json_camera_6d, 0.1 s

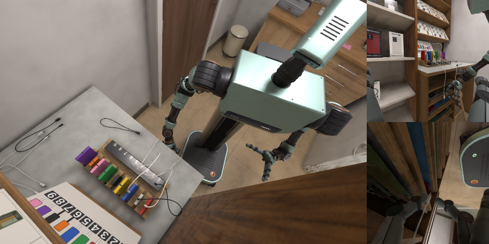R -75 267 1214, 11 89 43, 60 -41 69, 55, tips 0 -9 146, 12 104 128, -12 21 147. L 393 219 967, -91 11 -40, -29 -86 42, 126, tips 0 96 132, 12 -103 128, -12 -103 128. Base. Camera 1848, 12 -42 -90
{"right": {"position": [-0.075, 0.267, 1.214], "rotation": [-0.790, -0.188, 0.584, 0.604, -0.405, 0.686], "gripper": 0.055, "thumb": [0.000, -0.009, 0.146], "index": [0.012, 0.104, 0.128], "middle": [-0.012, 0.021, 0.147]}, "left": {"position": [0.393, 0.219, 0.967], "rotation": [0.296, -0.499, -0.815, -0.290, -0.859, 0.421], "gripper": 0.126, "thumb": [0.000, 0.096, 0.132], "index": [0.012, -0.103, 0.128], "middle": [-0.012, -0.103, 0.128]}, "base": [0.000, 0.000, 0.000]}

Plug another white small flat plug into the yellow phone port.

{"right": {"position": [-0.068, 0.279, 1.219], "rotation": [-0.778, -0.192, 0.599, 0.618, -0.409, 0.672], "gripper": 0.054, "thumb": [0.000, -0.009, 0.146], "index": [0.012, 0.104, 0.128], "middle": [-0.012, 0.021, 0.147]}, "left": {"position": [0.393, 0.219, 0.967], "rotation": [0.296, -0.499, -0.814, -0.291, -0.859, 0.421], "gripper": 0.126, "thumb": [0.000, 0.096, 0.132], "index": [0.012, -0.103, 0.128], "middle": [-0.012, -0.103, 0.128]}, "base": [0.000, 0.000, 0.000]}
